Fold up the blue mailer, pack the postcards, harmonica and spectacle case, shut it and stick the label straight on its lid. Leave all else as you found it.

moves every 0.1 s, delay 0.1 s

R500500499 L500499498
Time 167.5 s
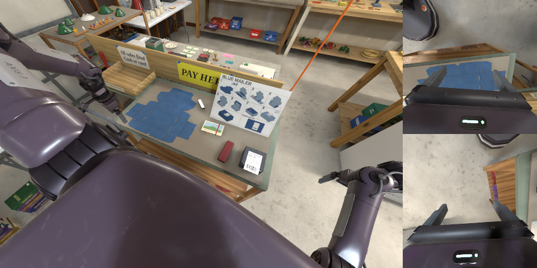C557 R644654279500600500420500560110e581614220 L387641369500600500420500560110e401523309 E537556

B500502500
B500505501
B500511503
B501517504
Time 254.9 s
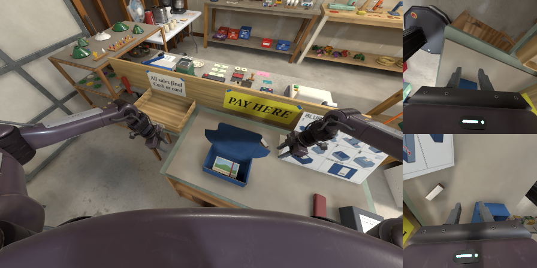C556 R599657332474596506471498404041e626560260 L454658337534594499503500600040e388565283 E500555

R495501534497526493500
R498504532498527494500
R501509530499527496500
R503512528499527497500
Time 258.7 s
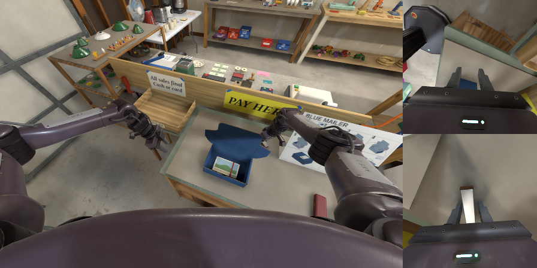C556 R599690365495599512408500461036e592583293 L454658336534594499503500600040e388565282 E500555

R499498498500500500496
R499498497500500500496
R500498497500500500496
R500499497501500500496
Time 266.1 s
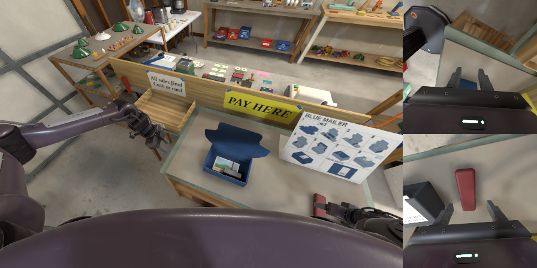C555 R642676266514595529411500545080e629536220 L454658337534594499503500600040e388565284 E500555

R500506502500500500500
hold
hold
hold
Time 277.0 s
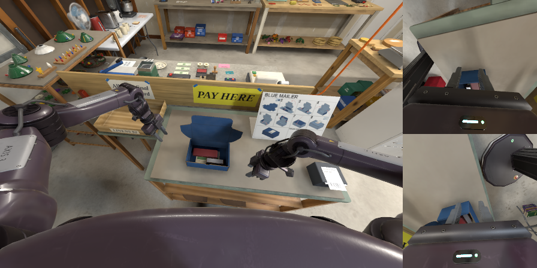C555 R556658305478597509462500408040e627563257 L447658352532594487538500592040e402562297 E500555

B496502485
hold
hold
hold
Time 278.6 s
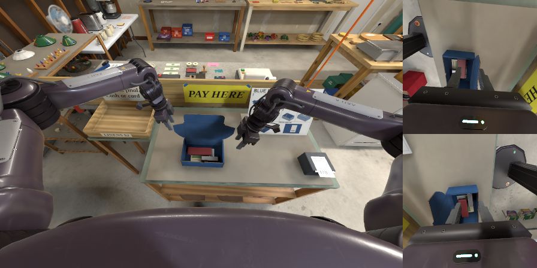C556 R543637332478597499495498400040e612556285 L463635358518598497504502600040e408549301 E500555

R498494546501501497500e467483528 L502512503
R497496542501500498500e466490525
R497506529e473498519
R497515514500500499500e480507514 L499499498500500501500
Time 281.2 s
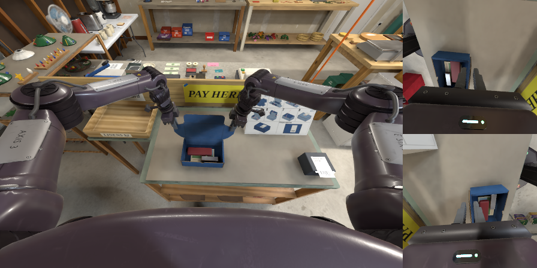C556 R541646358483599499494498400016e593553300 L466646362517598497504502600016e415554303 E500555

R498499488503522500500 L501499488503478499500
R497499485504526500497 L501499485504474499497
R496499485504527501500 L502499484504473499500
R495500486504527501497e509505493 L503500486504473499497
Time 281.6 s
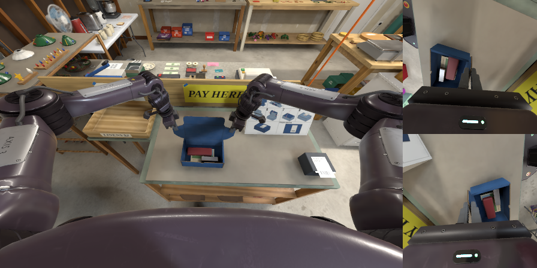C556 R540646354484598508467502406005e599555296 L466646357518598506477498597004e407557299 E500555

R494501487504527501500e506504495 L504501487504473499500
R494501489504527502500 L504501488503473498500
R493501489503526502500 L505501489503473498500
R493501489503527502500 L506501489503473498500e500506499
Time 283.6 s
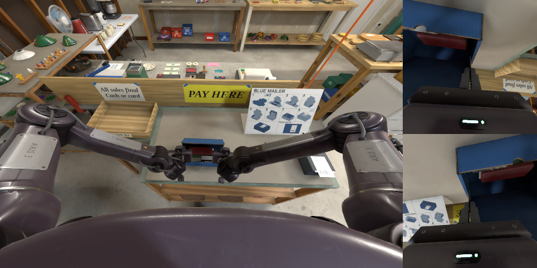C556 R528659333505565576401496510002e595568297 L476659336502564576400503500002e408563299 E500555

L499500499500500500500
R500500499500500499500
hold
hold
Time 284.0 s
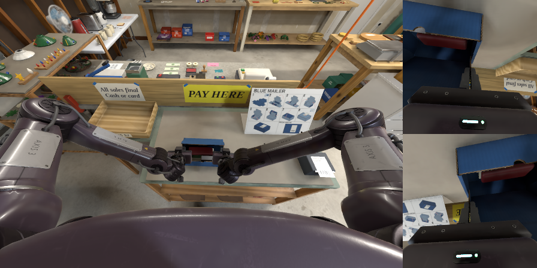C556 R528659333505564576400497509002e594567297 L476659336503564577400503501002e409562300 E500555

hold
hold
R500500500
hold
hold
L500499499500500500514
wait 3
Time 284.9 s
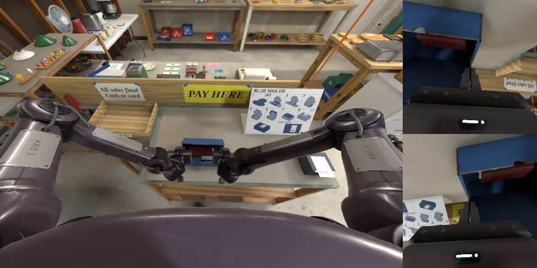C556 R528659334505565576400497509002e595567297 L476659336502564577400503501002e409562300 E500555

hold
hold
L500491492500501500540
L500476479499504502540
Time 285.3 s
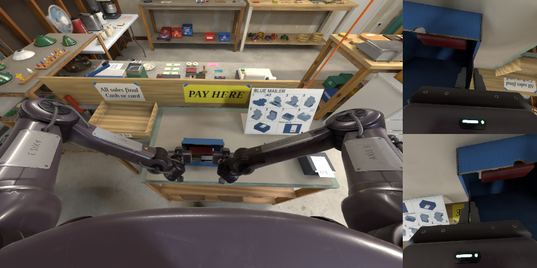C556 R528659334505565576400497509002e595567297 L476659335503564577400503501023e408562300 E500555

L501464475497511506530
L504457482494521511500
L507454489493528514500e465492473
L506454492492530516500e481485486
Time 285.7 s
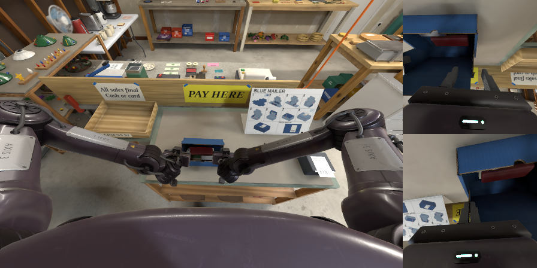C556 R528659334505565576400497509002e595567298 L477642327512570570403492525058e393558290 E500555

L511460501494531517535e498477499
L519470512497534518500e507473509
L528477521499537518500e516474515
L532479526499538518500
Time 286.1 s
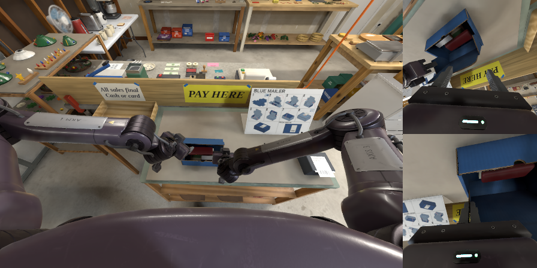C556 R528659334505564576400497509002e595567298 L482628328523578557427475564089e393550290 E500555

L532485526500536517500
L531491525500533516500
L527503520500528513500
L523516515500520508500e528500515
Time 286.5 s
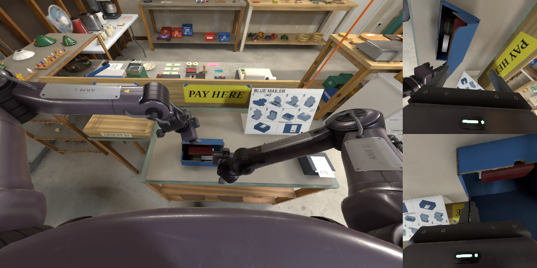C556 R528659334505564576400497509002e595567297 L498621341529587540485463592095e409541300 E500555

L515524506500512505500
L507521496501506503500
R500500500500500500514 L502513492501503501500
L500505494
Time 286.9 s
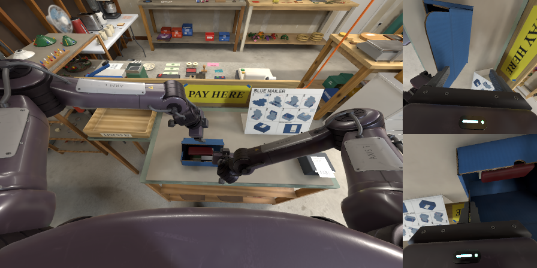C556 R528659333505565576400497509002e594567297 L503630343529589535503462593095e414543303 E500555

hold
R500500500
hold
hold
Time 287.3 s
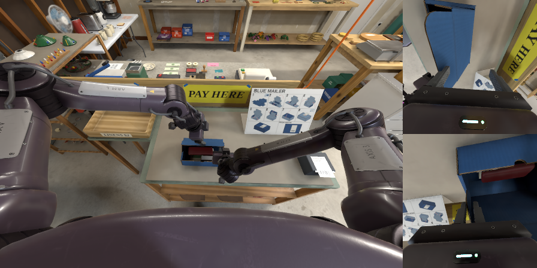C556 R528659334505565576400497509016e594567297 L504631342529589535504462593095e414544303 E500555

R500493492500500500514
R500483481
R507480480497499501530
R518483491490496502500
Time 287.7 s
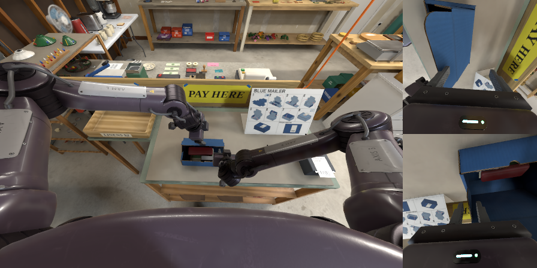C556 R530654328504566575400496509044e601567293 L504631342529589535504462592095e415544303 E500555

R527486502485493503500e546487460
R533488506484493503500e539480463
R526490505487495502500e524483475
R511495502493497501500
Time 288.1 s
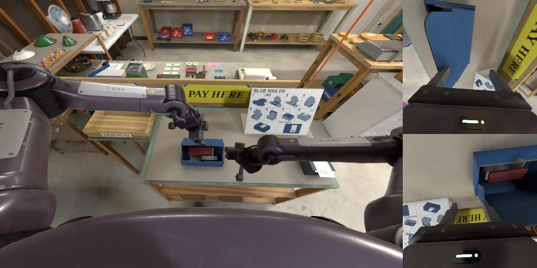C556 R541648330495581559400493500060e617560278 L503631342529589535504462592095e414544303 E500555

R501499500 L499500499
hold
hold
hold
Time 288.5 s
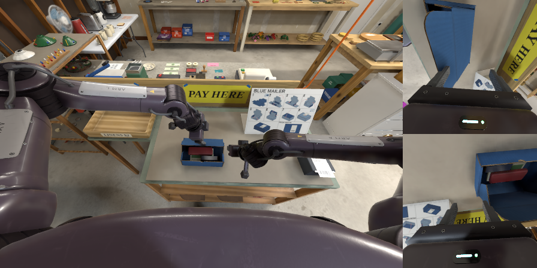C556 R542648330494582557400493499060e618559277 L504631342529589535504462593095e414544303 E500555

R500501517492499503540 L503516484500507505515
R501501536482498505500 L507532470500514511500
R501499543478498506500 L509540467501518511500e527510510
R499500541479498506500 L510541470500520508500
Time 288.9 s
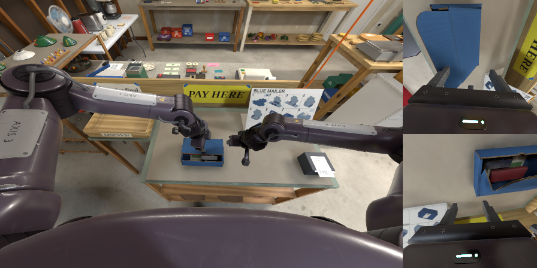C556 R542649341489590542401488499060e615558281 L506641334524592531521463591095e419546306 E500555

R493503537480498506500e470497531 L510542473499522506500
R486507532481498506500e460500535 L509543475498523506500
R477512527484498505500 L504538480498518505500
R472518523487498503500 L501532486499513503500
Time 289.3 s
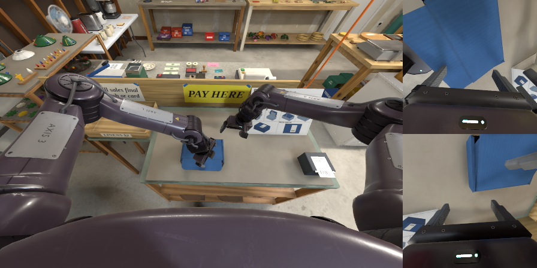C556 R537653358478597510402478501100e597558297 L510661322523595521555470578110e431554308 E500555

R470521519488498502500 L499528490499510501500
R470521516489499502500e431511525 L498525492499508501500
R471523512492500502500e432513517 L497517494499505501500
R471525508495500501500e433521506
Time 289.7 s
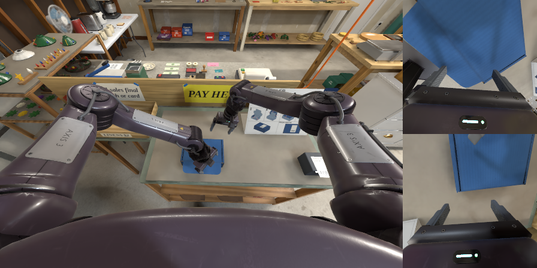C556 R524663365475596493403475503100e569563307 L511671319524596516565472571110e434560308 E500555

R472531499e442526499
R472533493500500500500 L497501501
R481527490
R492517488 L497501501501501500500
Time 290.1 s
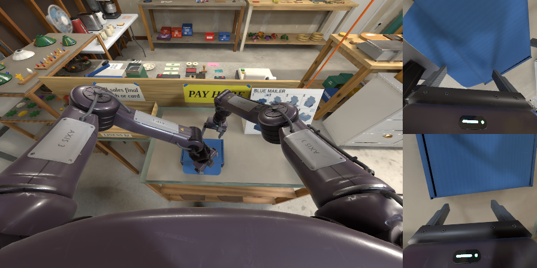C556 R513675364474596490403474503100e553572306 L511672319524596515565472571110e434560308 E500555

R500507491 L498504504501501496500
L497509508500502490500
R500499498 L497509510500502486500
L497507512501502485500e469517489
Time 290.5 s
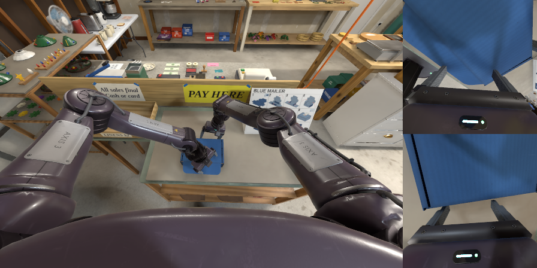C556 R512679363474596491403474503100e552575306 L510674321536592514563465569110e426562307 E500555

L497505508501502489500e476516490
L497502505
L499499499502499502500
L500495493502498507500
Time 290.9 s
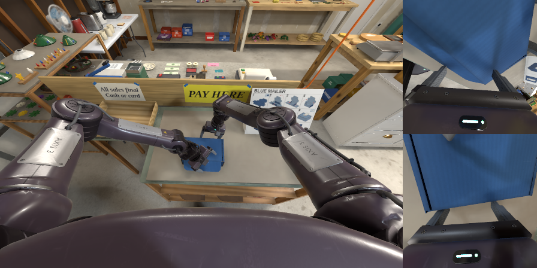C556 R513678363474596491403475504100e553574306 L510675322545589512561460568110e421566304 E500555

L501495487
L500498485501500498500
L499501483501500499500
L499502483501499504500
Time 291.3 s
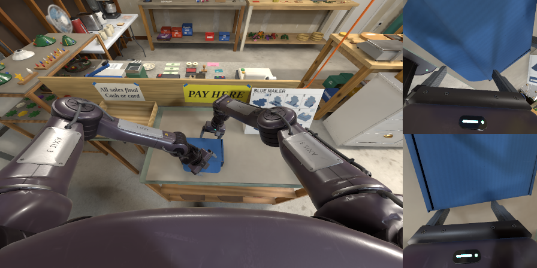C556 R512679362474596491403475504100e553574305 L510674316540590514562462568110e421566304 E500555

L501501487500499505500
L501501494
hold
hold
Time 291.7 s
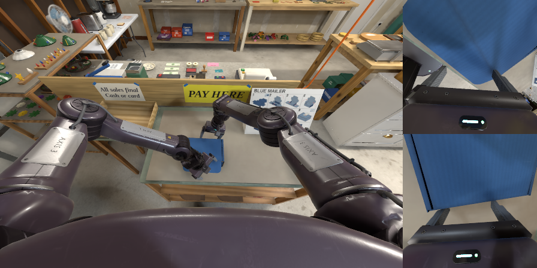C556 R512678362474596491403475504100e553574306 L510675313536592515563464569110e423566305 E500555

hold
hold
hold
R501499495
R502498494
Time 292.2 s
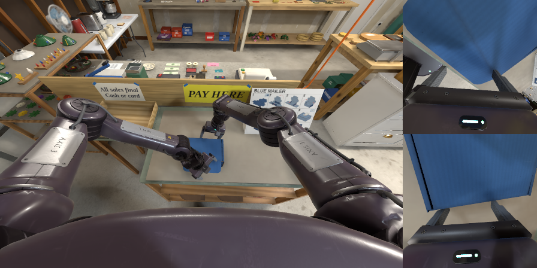C556 R512679362474596491403475504100e553574306 L510675313536592515563464569110e423566305 E500555

hold
hold
hold
R502499498 L501499506500500499500
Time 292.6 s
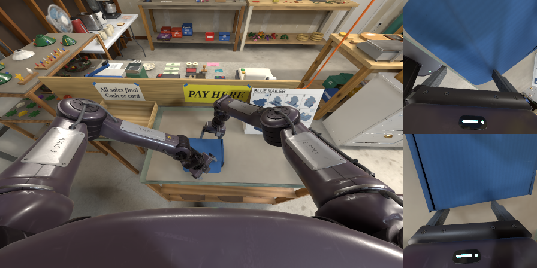C556 R513678362474596491403475504100e555574306 L510675313536592515563464569110e423566304 E500555

R504499499500500500500 L502498512500501497500
L501497513499502492500
L499495511499502487500e480500493
R500498498 L498492510500502486500e477501491
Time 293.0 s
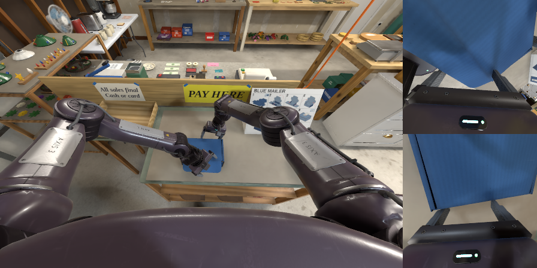C556 R514678363474596491403474504100e554574306 L510674317544589513561460568110e418566303 E500555

L498489512500502487500e477505489
L498488514499500492500e483505491
L499488516499497497500e493502496
L500488517498493502500
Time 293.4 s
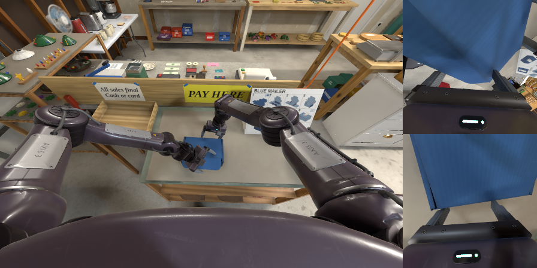C556 R514678363474596492403475505099e555574306 L509670322557581510555453569110e411568299 E500555

L500489518497490506492
L499491519496487509500
L497494519496484510500
L494498520496481510490
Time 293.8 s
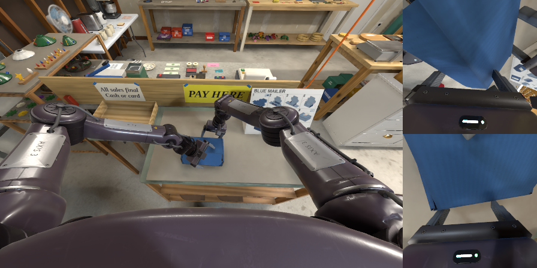C556 R514678364475596493403475505100e554574306 L509665328549586515546460579107e413565301 E500555

L493505515494481510490
L493507512496480509490e520501508
L492509509497479508490
L490508509497479508490
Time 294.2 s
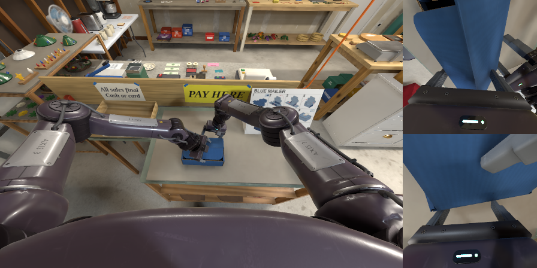C556 R514678364474596492403475504099e554574306 L507664335536589527523464590094e418565303 E500555

L490507506498481506500
L493506501497488504494
L495505499
L496505497497498502490
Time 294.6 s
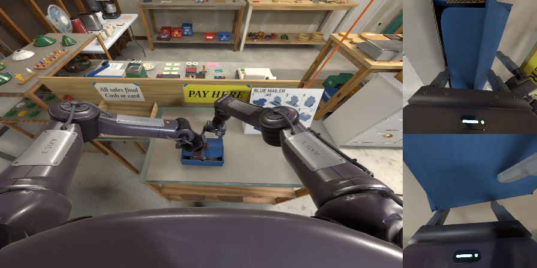C556 R513678363474596491403474504100e554574306 L504665338525591534505464593086e420567304 E500555

hold
R500499497 L497506494496499501507
hold
hold
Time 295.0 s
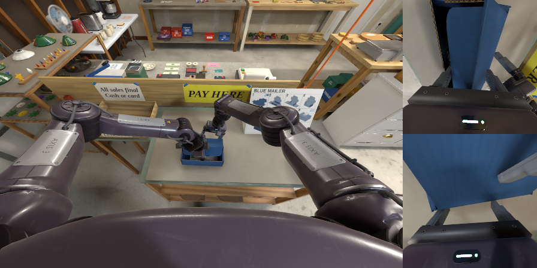C556 R513678363474596491403474504100e554574306 L504665338524590535504463593079e421567304 E500555

L499499499500500500500
hold
R500498497
hold
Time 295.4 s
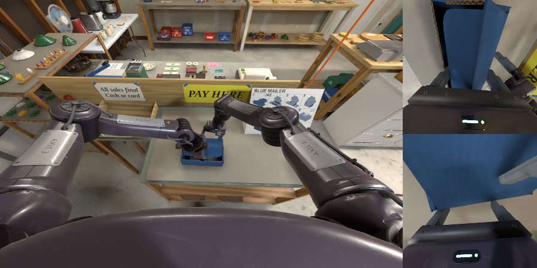C556 R514678363474596491403475504100e554574306 L504665338524590536505462592086e421567304 E500555

hold
R500499498 L500503500495500501500
R499499499 L500506500489499501500
R499499499 L499507499487499501500
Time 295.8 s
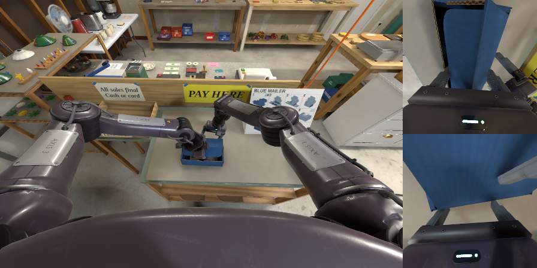C556 R513678363474596491403475504099e553574306 L504665339523592531505467594088e422567304 E500555

L499511496486500502500
L499513492484500502500
L499513490483500501500
L499510491485500501503
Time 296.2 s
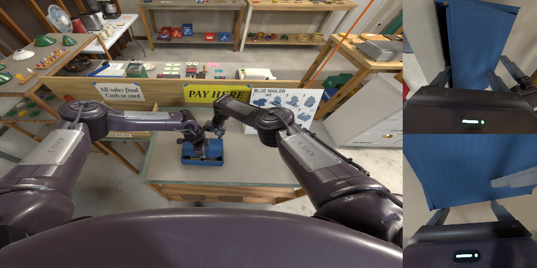C556 R513678364474596491403475504100e552575306 L504668339522596517505482598087e426568305 E500555

L499507493488500501500
L499507494491500501500
R501499498
hold
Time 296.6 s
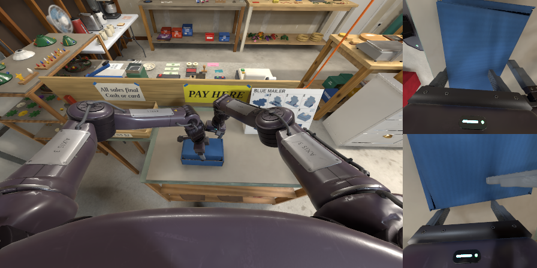C556 R513678364474596491403475504100e552575306 L504669338521598504505495600089e429569306 E500555

hold
hold
hold
hold
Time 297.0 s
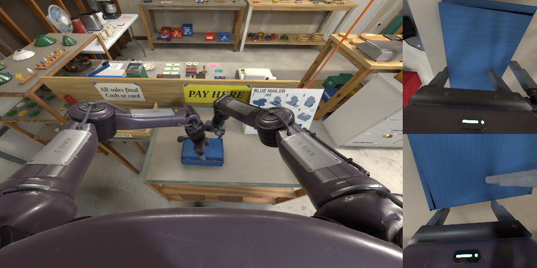C556 R513678364474596491403475504100e552575306 L504669337521598503505496600091e429569306 E500555

hold
hold
R501500499
hold
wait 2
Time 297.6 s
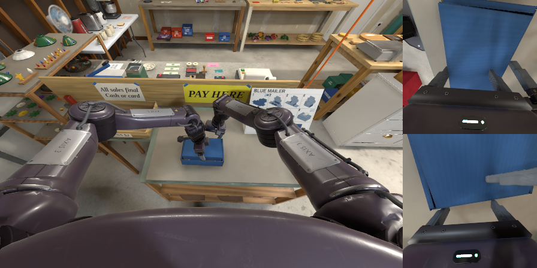C556 R513678364474596491403474504100e551575306 L504669337521598503505496600091e429569306 E500555

L499502494508500500494
L500497488517500499500e481498496
L500492480512499499500e484496497
L499492473e490497498
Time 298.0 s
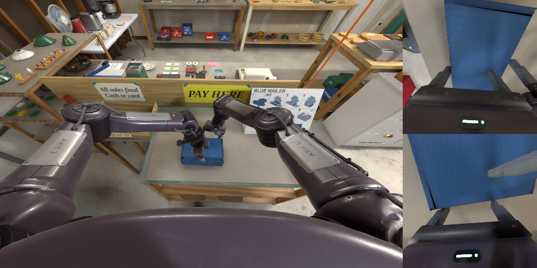C556 R513678363474596491403475504100e551575305 L504669333521596518505481598090e423568304 E500555

L499498474500500500500
L500505480
L500513488500500500500
L500516494
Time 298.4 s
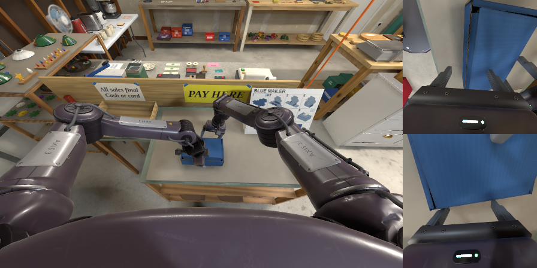C556 R513678364474596491403475504100e551575306 L504668325521596519504479598086e422569304 E500555

L499515496
L499510498
L500506498
R501497497 L500500499
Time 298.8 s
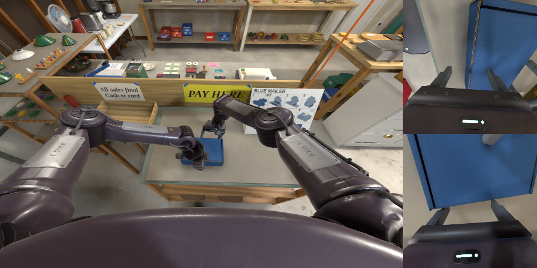C556 R513678364474596491403475504100e551575305 L503674323522596520504479598086e422573302 E500555

R503490503 L499488500
R507481508500500500460 L497477504499500500460
R515472503501499500460 L485475510497500498460
R523467494502497500460 L474477516495501497460e474481495
